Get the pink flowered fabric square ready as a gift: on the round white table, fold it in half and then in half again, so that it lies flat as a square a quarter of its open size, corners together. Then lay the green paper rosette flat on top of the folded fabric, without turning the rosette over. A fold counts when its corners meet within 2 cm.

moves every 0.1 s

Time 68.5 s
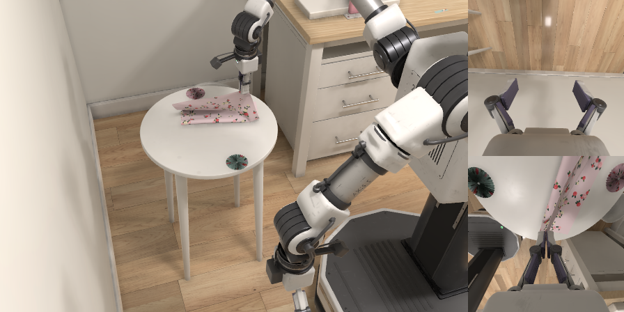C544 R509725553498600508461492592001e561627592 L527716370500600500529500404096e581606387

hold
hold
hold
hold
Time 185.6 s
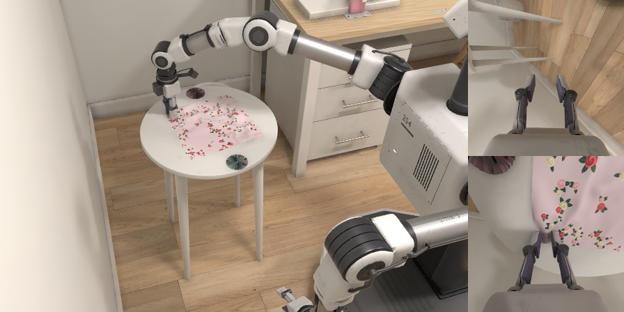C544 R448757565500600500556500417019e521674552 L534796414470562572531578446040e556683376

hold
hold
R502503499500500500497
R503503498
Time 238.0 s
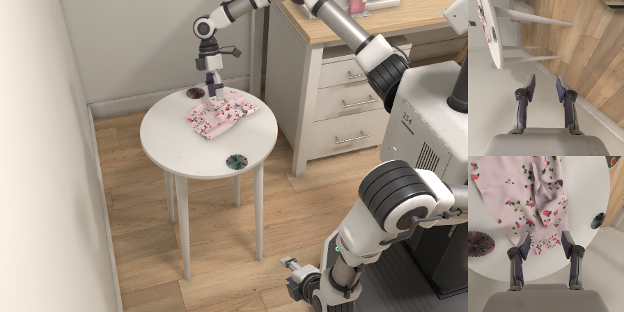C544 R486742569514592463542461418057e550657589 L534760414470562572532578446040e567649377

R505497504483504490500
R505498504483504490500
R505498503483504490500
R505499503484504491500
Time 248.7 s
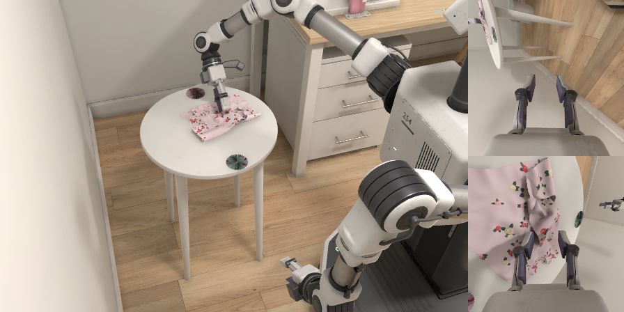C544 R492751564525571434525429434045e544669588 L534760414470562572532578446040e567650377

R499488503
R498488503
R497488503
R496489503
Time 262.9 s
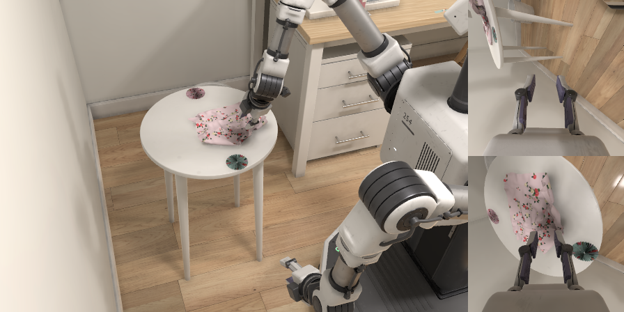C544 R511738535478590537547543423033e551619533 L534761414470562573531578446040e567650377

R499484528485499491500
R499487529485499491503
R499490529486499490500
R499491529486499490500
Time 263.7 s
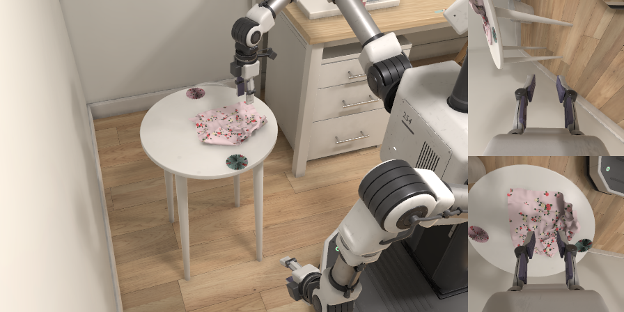C544 R509732554500600498555499416040e569649598 L534760414470562572532578446040e567650377

hold
R501499500
hold
hold
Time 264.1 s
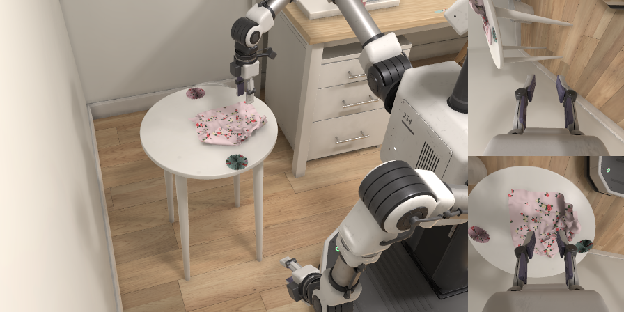C544 R509731554500600500555500416040e569649598 L534761414470562572532578446040e567650377

hold
R492507504500500500505
R483515509500500500509
R478521512
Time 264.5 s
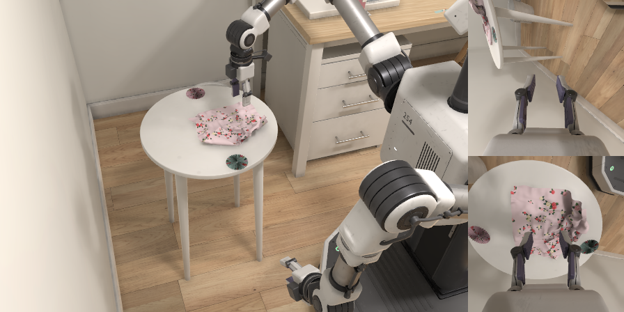C544 R505736557501600500554499416049e567649596 L534760414470562572532578446040e567650378

R479521511500500501504
R482520509
R484519508
R486519508
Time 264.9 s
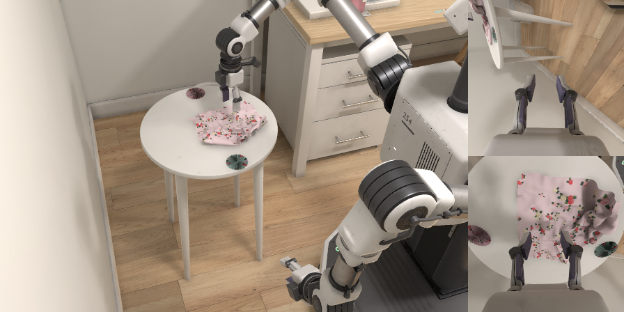C544 R497744561500600499555499416053e559650592 L534760414470562572532578446040e567649378

R487520507
R491520505
R494519502501500501503
R497517501
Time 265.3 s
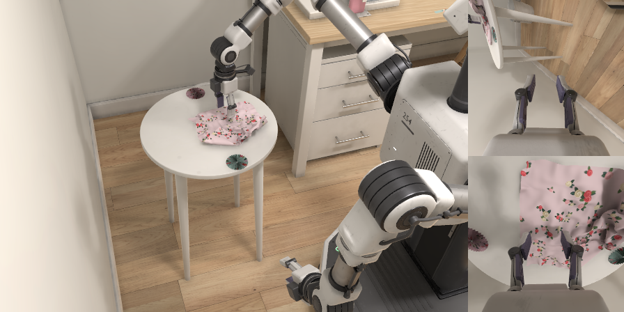C544 R494752562500600500555500416055e553652589 L534760414470563572532578446040e567649378

R499516501
R500514501
R500512500
hold
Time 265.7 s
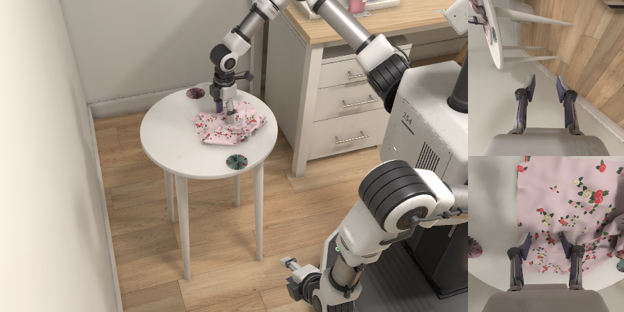C544 R493758563500600500555500416057e550654587 L535760414470562572531578446040e567649378

hold
R501503500500500500497
R501503500500500500508
hold
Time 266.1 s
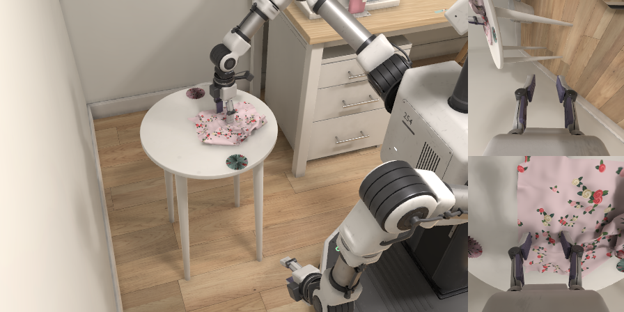C544 R493758563500600500555500416055e550654587 L535760414470562572531578446040e566650378

hold
hold
hold
R497503504
R492503508
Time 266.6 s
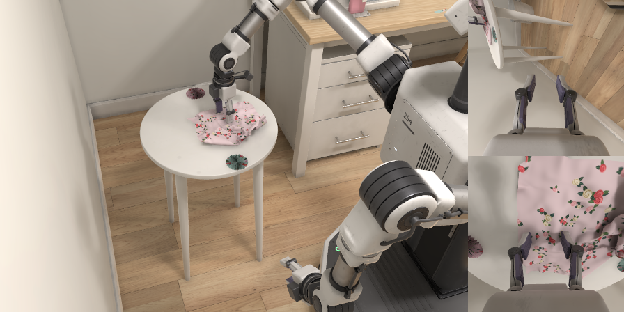C544 R492757563500600500555500416055e550654586 L535760414470562572531578446040e566650378

R488503512
R487503512
R487503513
R487503513
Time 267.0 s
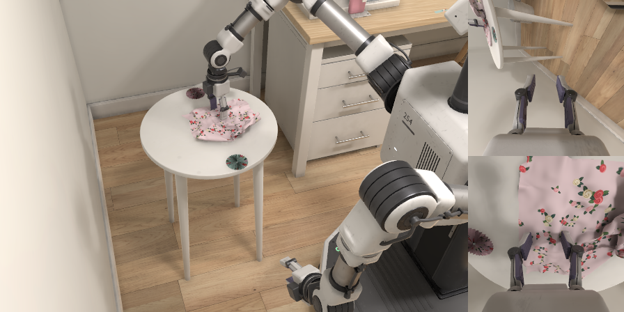C544 R487758568500600500555500416055e547655585 L535760414470562572531578446040e566650378

R486503513
R487502513
R491495509
R497488504501500501494
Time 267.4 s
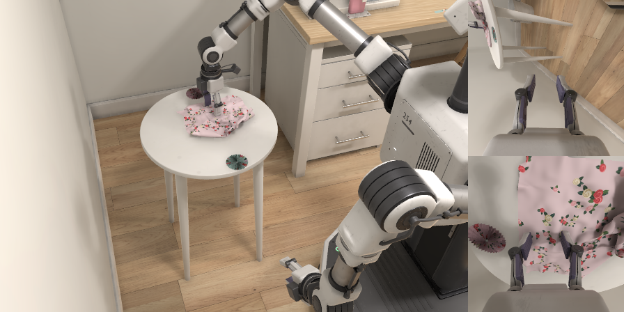C544 R483757572500600500555499416055e545656583 L534761414470562572532578446040e566650378

R501479498500496501500
R504475494500492500487
R504479491500487500500
R504486489500483500491
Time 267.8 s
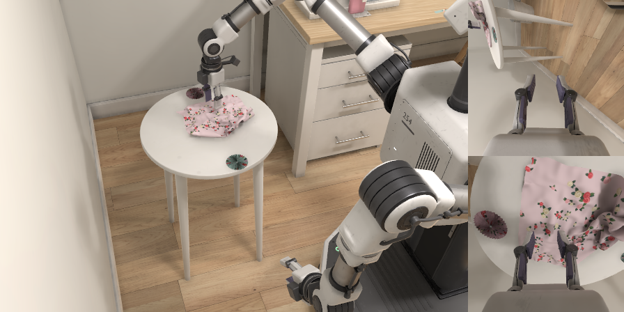C544 R483750571500600500562500422042e548652584 L535760414470562572531578446040e567649377

R504491488500481500500
R505493487500480500491
R505494487500480500500
R505496488500480500491
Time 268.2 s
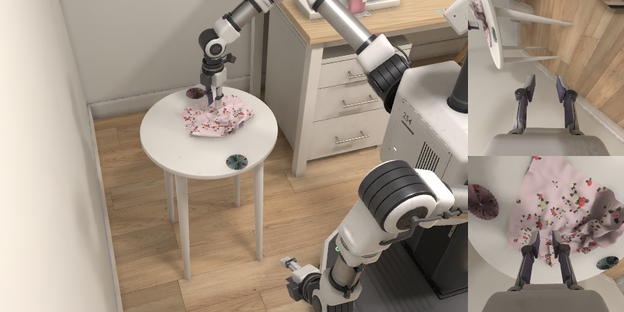C544 R484747566500600500581500442023e549649582 L534760414470562572532578446040e567649377

R505497488500481500500
R505498489500482500500
R503498492500488500500
hold
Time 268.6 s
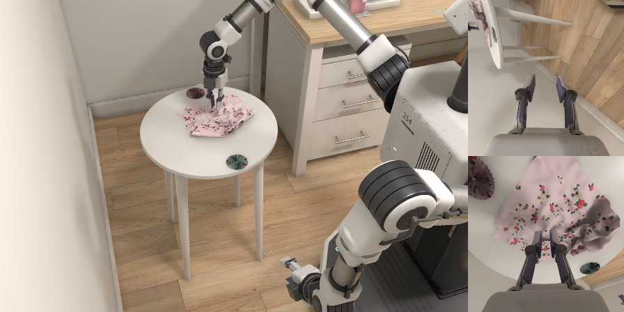C544 R486746561500600500593500463014e548647580 L534760414470562572532578446040e567649378

hold
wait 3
R502498499
hold
hold
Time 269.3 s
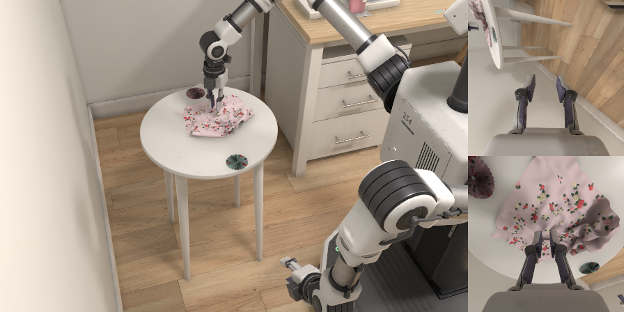C544 R486746561500600500593500462014e548647580 L534760414470562572532578446040e567649378

hold
R499499497495514500505
R497500495490528500510
R495500494487536498500
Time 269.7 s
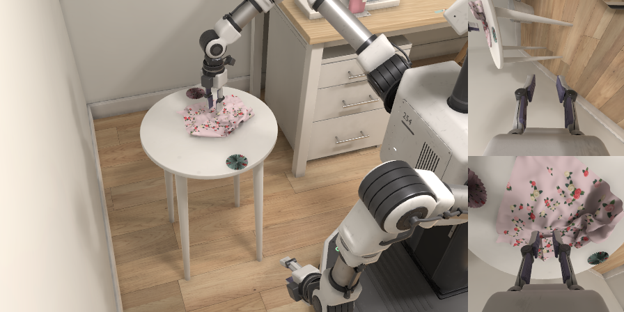C544 R485746560499600492581496442024e549648581 L534760414470562572532578446040e567649378

R495500495487537497505
R495500494487536495500
R495500494487535494505
R495500494487535492500
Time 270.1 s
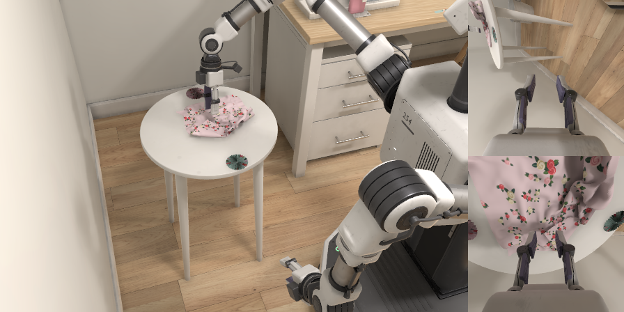C544 R482747558498597474543478413035e549652585 L534760414470562572532578446040e567649377

R495500494487535490505
R496501495487534489500
R496500495487532489500
R498500496492521493500
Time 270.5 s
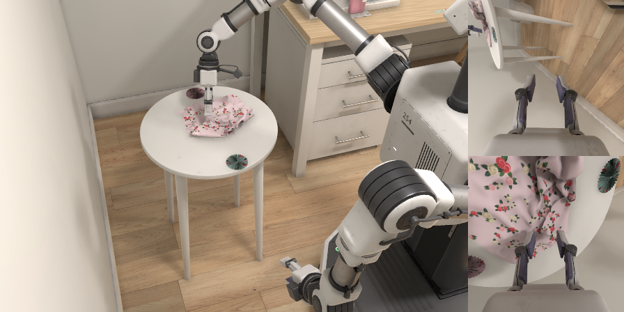C544 R480748556498592460501460408040e548655586 L534760414470562572532578446040e567649377

hold
R501499499499501500500
hold
hold
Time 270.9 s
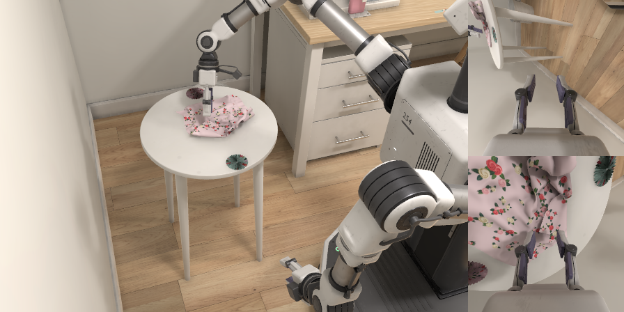C544 R480748556497590458493457410040e548656587 L534760414470562572532578446040e567649377

hold
R501502497500500500497
R501505495500500500496
R500507495
R501507496
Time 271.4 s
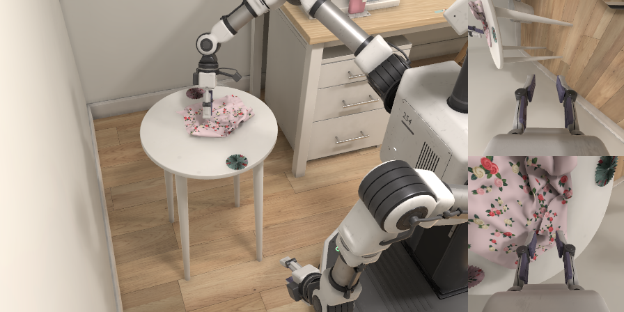C544 R479749555497590457493457410036e547657585 L534760414470562572532578446040e567649377

R501506496
R501506496
R501506497
R501506498501500500491
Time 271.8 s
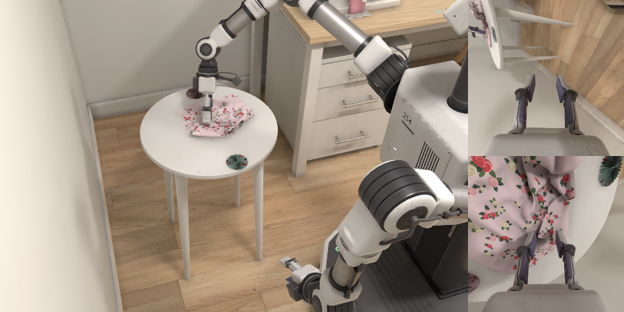C544 R479753553497590458494457410036e545657584 L534760414470562572532578446040e567649377

R501504499
R501502501500500500487
R501500502
R502500502500500500494
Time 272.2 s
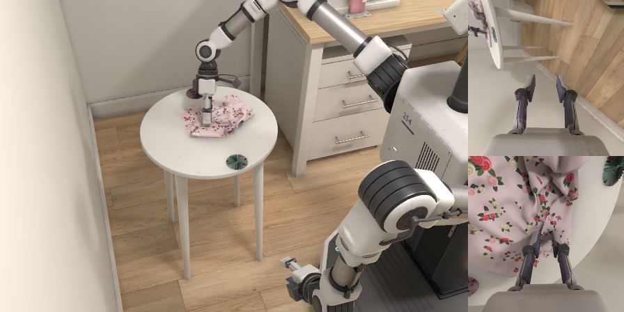C544 R479754554497591458493458410021e544658584 L534760414470562572532578446040e567649377

R502500502
R502500502500500500495
R501500502
R501500502
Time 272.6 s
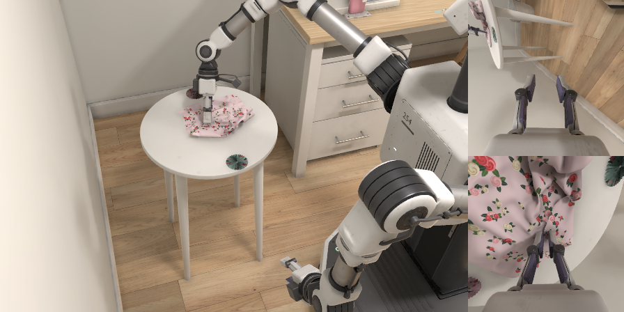C544 R479755554497591458493458410009e544658584 L534760414470562572532578446040e567649377

R501500502
R502500502500500501491
R502500502
R501500501
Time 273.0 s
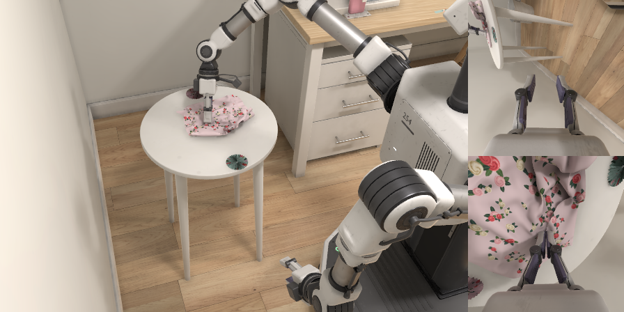C544 R480756555497590458494457410001e545659585 L534760414470562572532578446040e567649377

hold
R501499500
hold
hold
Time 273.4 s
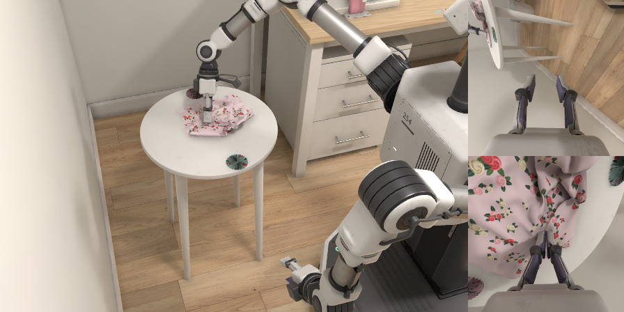C544 R479756556497590458494457410001e545659585 L534760414470562572532578446040e567649377

hold
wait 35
R501493498
R501488497
R501483495
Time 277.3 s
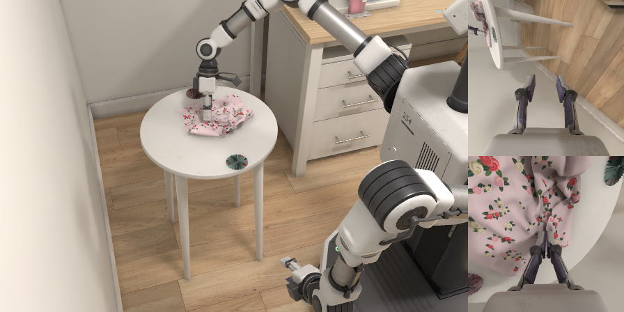C544 R479753555496591458494457410001e545658585 L534760414470562572532578446040e567649377

R502482493501500500500
R501481491503500499500
R501481489505500499500
R500482487507500500500
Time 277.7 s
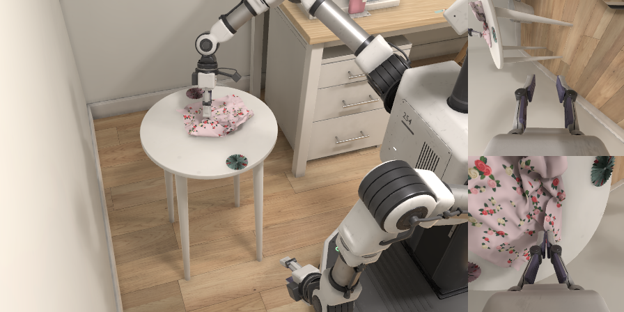C544 R479747552497592461493461408001e546654583 L534760414470562572532578446040e567649377

R500483484510500500500
R500484482512500499500
R500485479514500499500
R500489478516500499500
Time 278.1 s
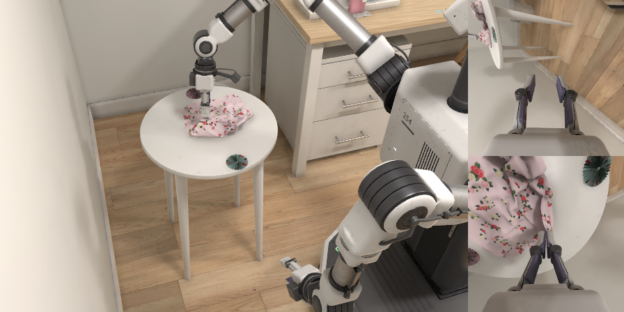C544 R479741544498598478493478403001e544644573 L534761414470562572532578446040e567649378

R500492476518500499500
R500496476518500499500
R500498475518500499500
R500501475519500499500
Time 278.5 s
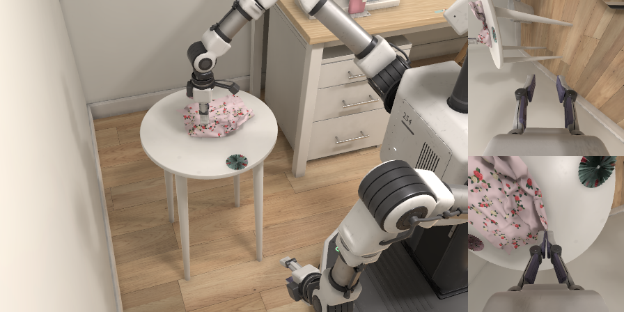C544 R478740536500600500493500400001e539636552 L534761414470563572532578446040e567649378

R499501477518500499500
R500501485512500499500
hold
hold
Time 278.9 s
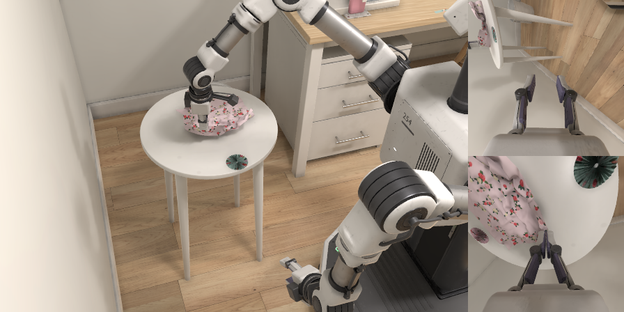C544 R478740529501598518493518402001e535635536 L534761414470562572532578446040e567649378

hold
hold
hold
hold
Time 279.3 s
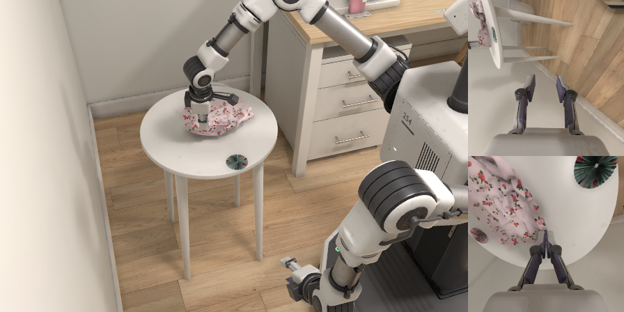C544 R478740530501598518493518402001e535635536 L534760414470562572532578446040e567649378

hold
hold
R501499499
hold
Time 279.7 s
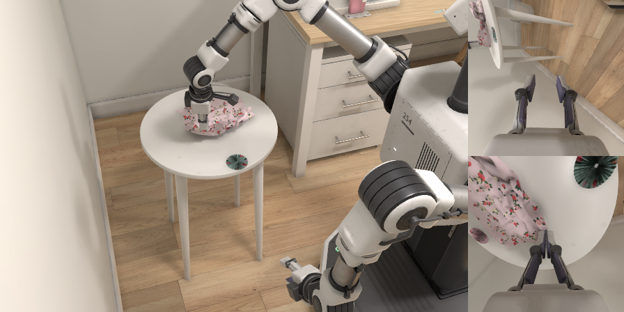C544 R478740529501598517493517402001e535635536 L534760414470562572532578446040e567649378

hold
R501499500
hold
hold
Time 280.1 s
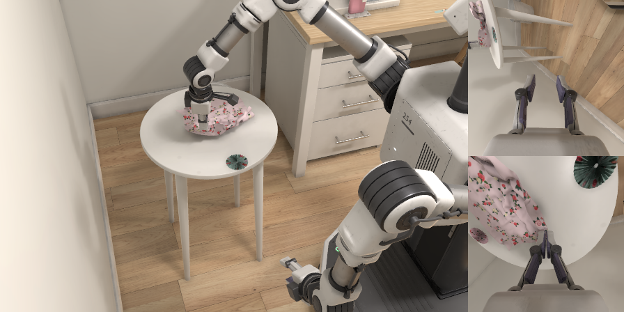C544 R478740529501598517493517402001e535635536 L534760414470562572532578446040e567649378

hold
hold
hold
hold
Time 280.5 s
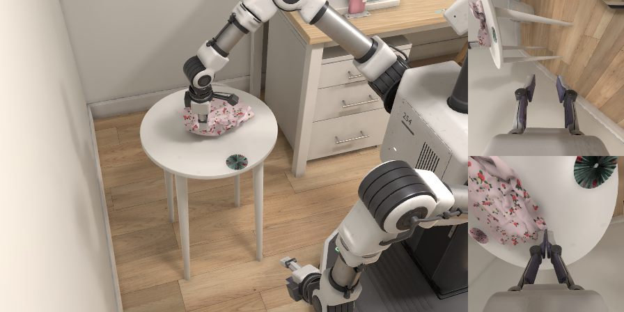C544 R478740529501598517493517402001e535635536 L534760414470562572532578446040e567649378

hold
hold
hold
hold
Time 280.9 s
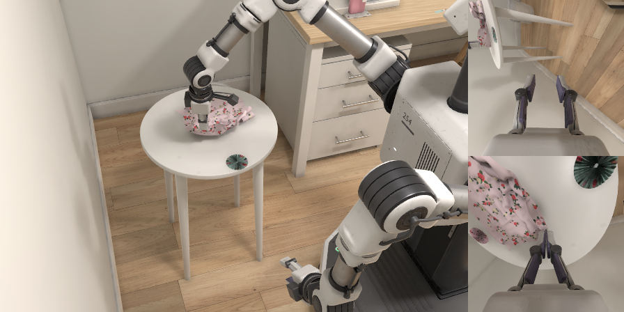C544 R478740530501598517493517402001e535635536 L534760414470562572532578446040e567649378

hold
hold
hold
hold
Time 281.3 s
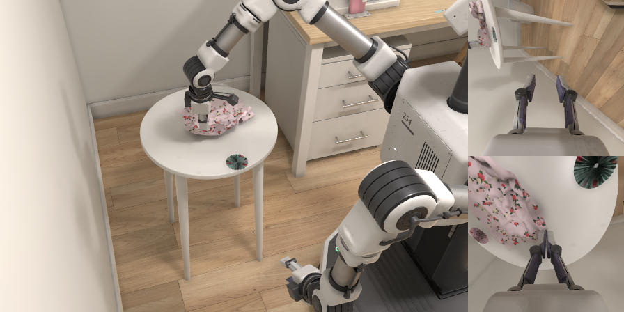C544 R478740529501598517493517402001e535635536 L534760414470562572532578446040e567649378

hold
hold
hold
hold
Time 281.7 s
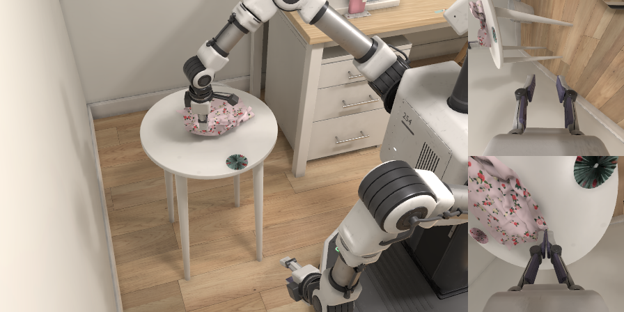C544 R478740529501598517493517402001e535635536 L534760414470562572532578446040e567649378

hold
hold
hold
hold
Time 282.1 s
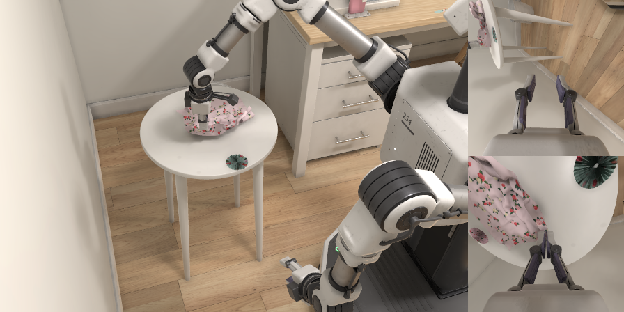C544 R478740529501598517493517402001e535635536 L534760414470562572532578446040e567649378

hold
hold
hold
hold
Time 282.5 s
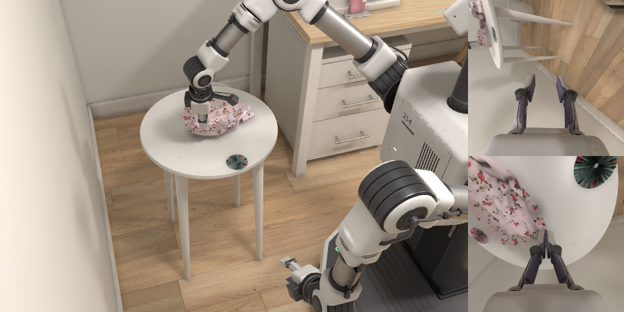C544 R478740529501598517493517402001e535635536 L534760414470562572532578446040e567649378

hold
hold
hold
hold
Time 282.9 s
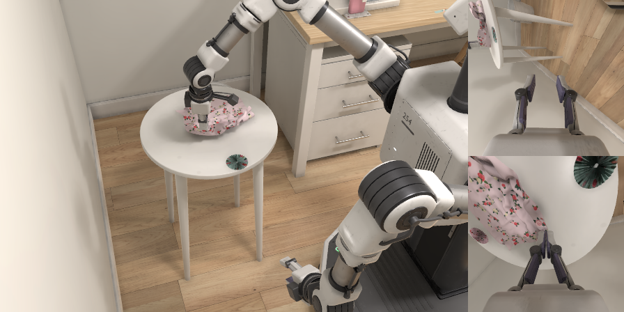C544 R478740529501598517493517402001e535635536 L534760414470562572532578446040e567649378

hold
hold
hold
hold
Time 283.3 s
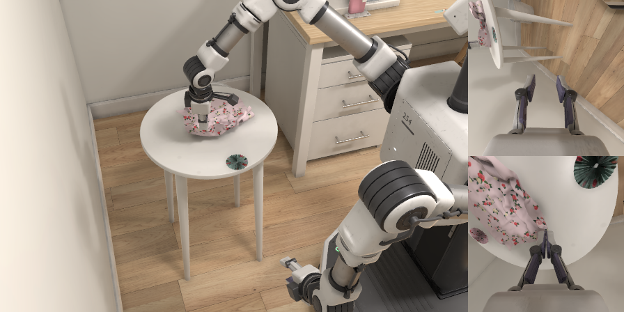C544 R478740529501598517493517402001e535635536 L534760414470562572532578446040e567649378

R501503494504500500500
R500507487509500500500
R500509483512500499500
R500510483512500499500
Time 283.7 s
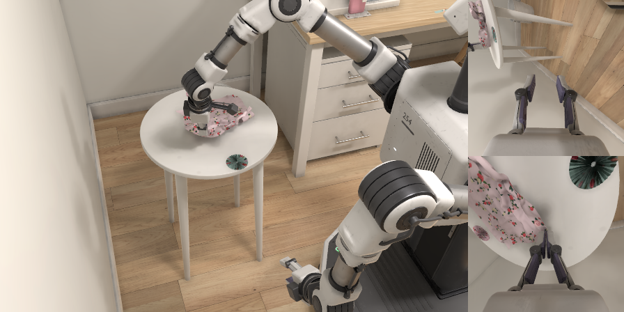C544 R477743525502596529493529405001e533637527 L534761414470562572532578446040e567649378

R500512484512500499500
R500513485511500500500
R500514487510500500500
R500515489509499500500
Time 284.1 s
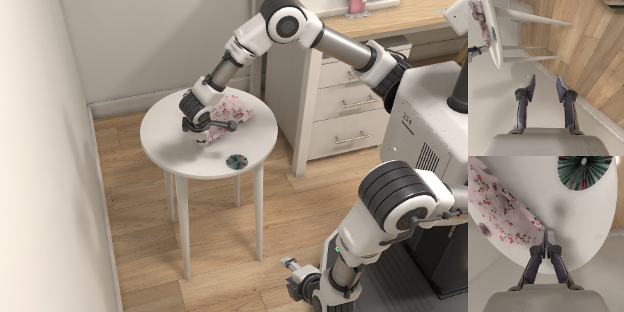C544 R477748520503591541493541409001e530643513 L534761414470562572532578446040e567649378

R500515491508499500500
R500513492507500500500
R501512494506500500500
R501510495505500500500
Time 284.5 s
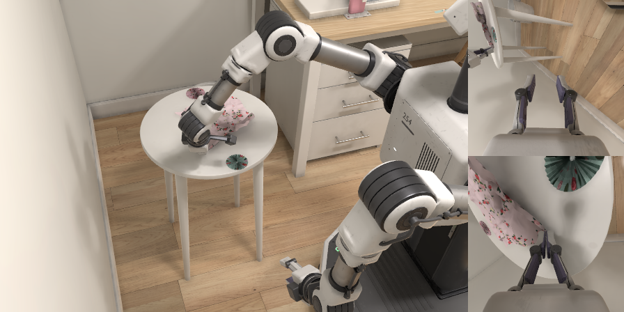C544 R477755516503586551494551414001e528650504 L534761414470562572532578446040e567649378

R501506498
hold
R501499500500500500500
hold
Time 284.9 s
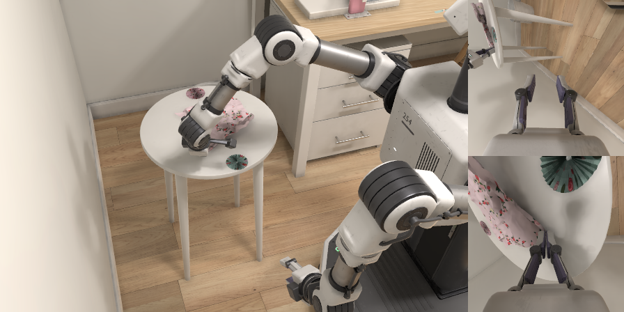C544 R477756516503585553494553415001e527652503 L534760414470562572532578446040e567649378

hold
hold
hold
hold
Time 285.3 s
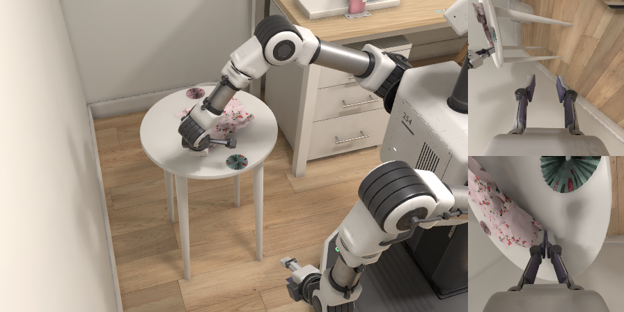C544 R477756516503585553494553415001e527652503 L534761414470562572532578446040e567649378

R500500501
hold
hold
hold
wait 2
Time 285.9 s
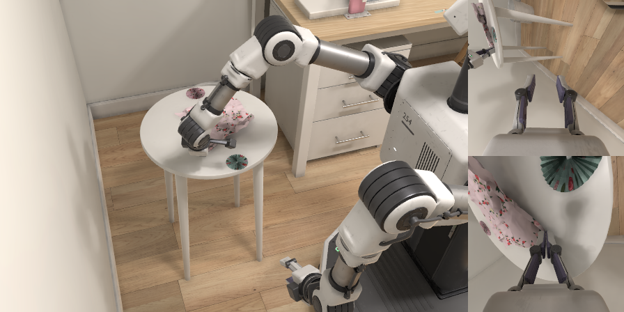C544 R477756516503585553494553415001e527652503 L534761414470562572532578446040e567649378

hold
hold
hold
hold
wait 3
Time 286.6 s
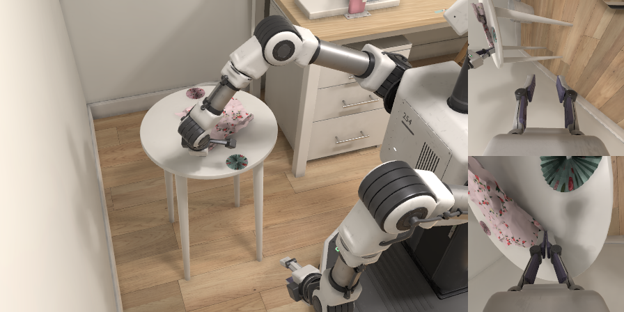C544 R477756516503585553494553415001e527652503 L534761414470562572532578446040e567649378

hold
hold
hold
hold
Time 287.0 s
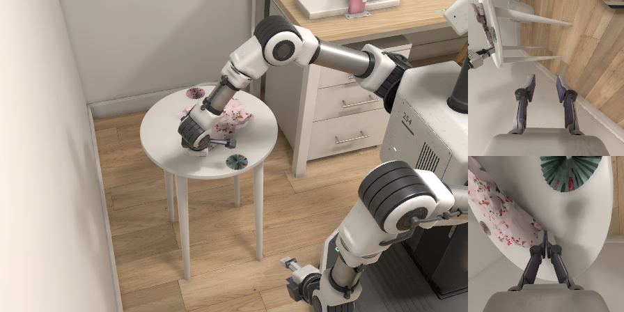C544 R477756516503585553494553415001e527652503 L534761414470562572532578446040e567649378

hold
hold
hold
hold
hold
